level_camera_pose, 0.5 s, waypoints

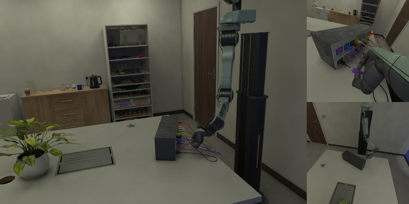R 236 714 1448, -42 91 -5, -12 0 99, 4, tips 22 39 128, 24 70 131, 8 55 75, -13 52 67. Base. Camera 1574, -1 26 97, 100 5 0
R559679612458591495488500599004t500500500i500500500m500500500r500500500 B500500500

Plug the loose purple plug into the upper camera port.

R549678621464593506513499599000t501505498i501494497 B500500499
